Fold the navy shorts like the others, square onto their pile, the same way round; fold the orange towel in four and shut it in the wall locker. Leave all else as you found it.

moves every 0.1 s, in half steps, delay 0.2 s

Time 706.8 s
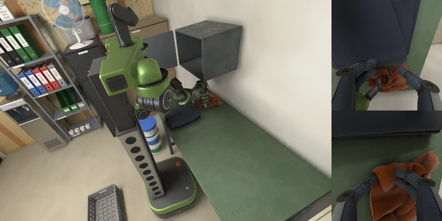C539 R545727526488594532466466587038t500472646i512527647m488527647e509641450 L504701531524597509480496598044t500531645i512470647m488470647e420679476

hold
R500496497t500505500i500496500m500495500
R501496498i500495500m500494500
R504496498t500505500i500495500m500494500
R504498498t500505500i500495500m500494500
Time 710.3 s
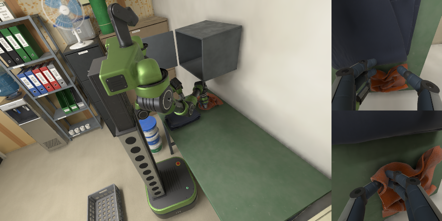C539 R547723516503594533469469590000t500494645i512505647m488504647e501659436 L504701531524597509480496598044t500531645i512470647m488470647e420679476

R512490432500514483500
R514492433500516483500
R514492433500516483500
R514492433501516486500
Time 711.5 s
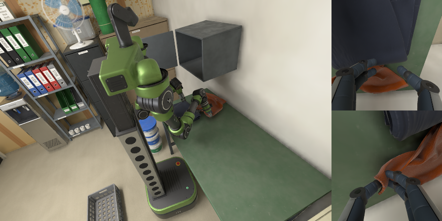C539 R556718483535589531485473595000t500494645i512504646m488504647e490676409 L504701530524597509480496598044t500531645i512470647m488470647e420679476

R520492435503516490500
R519490440503514490500
R518490441503514492500
R516492447503512492500
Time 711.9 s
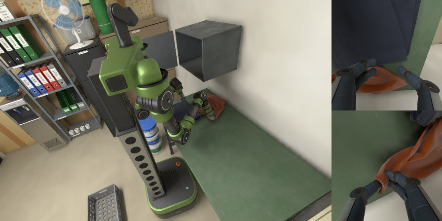C539 R560717473542586529491472596000t500494645i512504646m488504647e488679404 L504701530524597509480496598044t500531645i512470647m488470647e420679476

R514494453503510492500
R510496463502508494500
R508496471502506497500
R505496479501506498500
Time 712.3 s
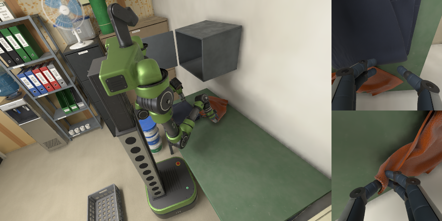C539 R563716465548584528496470595000t500494645i512504646m488504647e486680398 L504701530524597509480496598044t500531645i512470647m488470647e420679476

R503498485
hold
hold
hold
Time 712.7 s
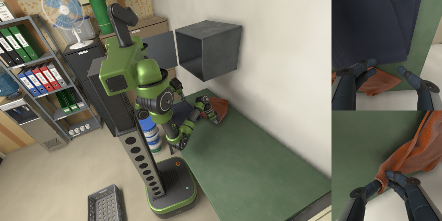C539 R564716461549583527499470595000t500494645i512504646m488504647e485681396 L504701530524597509480496598044t500531645i512470647m488470647e420679476

hold
hold
hold
R500498500
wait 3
R498498496501500498500
R499498492503502500500
R501498486504504498500
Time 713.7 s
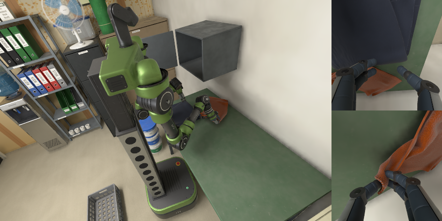C539 R564716462549583527499470595000t500494645i512504646m488504647e485681396 L504701530524597509480496598044t500531645i512470647m488470647e420679476

R504498481505506496500
R506498472506508495500
R507498463508510493500
R509496454510512493500
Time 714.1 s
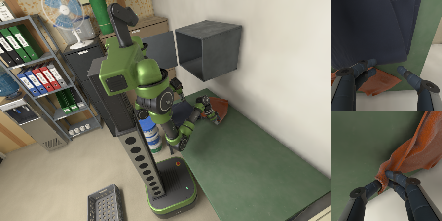C539 R565716460551581528500468595000t500494645i512504646m488504647e484681394 L504701530524597509480496598044t500531645i512470647m488470647e420679476

R508496449511514491500
R507496443513514492500
R507496443513516492500
R505496442513516492500
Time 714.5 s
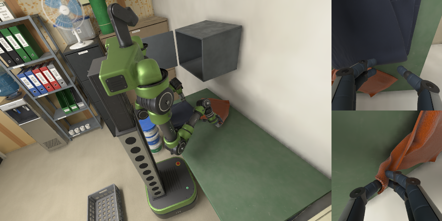C539 R566715452556578528506462592000t500494645i512504646m488504647e481682389 L504701530524597509480496598044t500531645i512470647m488470647e420679476

R505496442513514492500
R504496441513514492500
R504496441514514491500
R501498441513514492500
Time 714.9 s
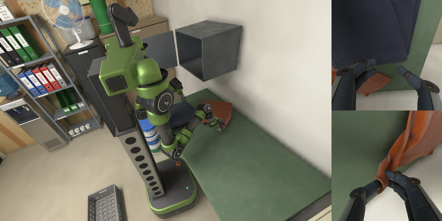C539 R568715442562573529512455588000t500494645i512504646m488504647e476683383 L504701530524597509480496598044t500531645i512470647m488470647e420679476

R499498440513514492500
R498498442513512492500
R495498442513512492500
R493498442512512494500
